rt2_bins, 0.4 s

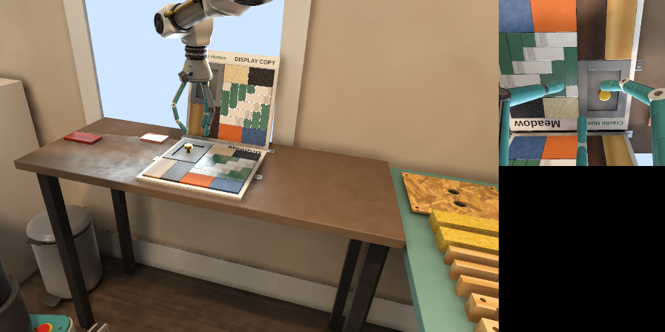R 394 -464 113, 1 0 -100, 73 68 1, 60, tips 0 -36 199, 31 18 199, -31 18 200. Base. Camera -523 -582 477, 88 -4 -47, -2 -100 5

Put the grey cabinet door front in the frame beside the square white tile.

0 95 97 136 128 129 128 168 128 128 128 128 128 128 128 128 128 128 128 128
